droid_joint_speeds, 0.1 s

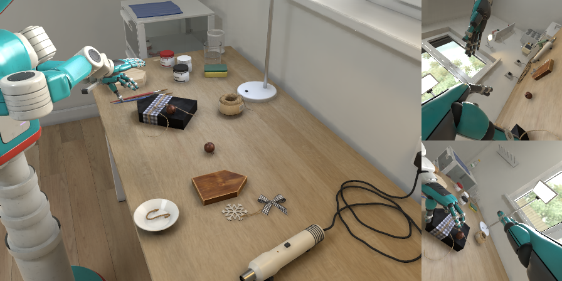R joints 100 -12 -94 91 -123 34 -137, 244 250 234, 7 37 -92, 15 91 38, 19, tips 36 69 49, 18 95 64, 3 101 67, -11 96 64, -27 82 55. L joints -56 11 53 126 -47 29 93, 183 332 141, 71 3 -71, -71 -3 -71, 63, tips 10 7 81, 16 -69 82, 4 -70 83, -6 -26 44, -14 -25 39. Torso joints 333. Camera 853 -563 708, -33 76 -56, 92 40 -1

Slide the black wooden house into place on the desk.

done
